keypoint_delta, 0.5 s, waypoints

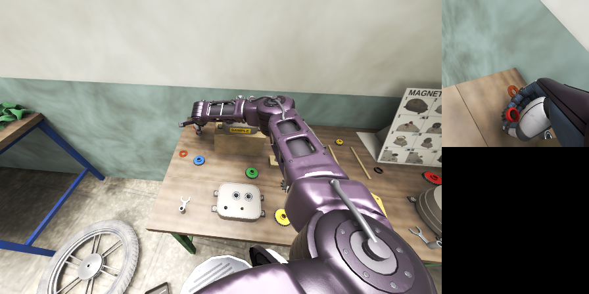R -106 511 548, 0 100 0, -26 0 97, 18, tips 13 22 104, 20 53 105, 5 53 105, -9 34 52, -17 33 47. Base. Head -29 49. Camera 557, 0 75 66, 100 0 0

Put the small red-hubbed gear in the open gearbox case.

R506477410503500515497500481t501515496i499493498m500492497r500500498l500500498
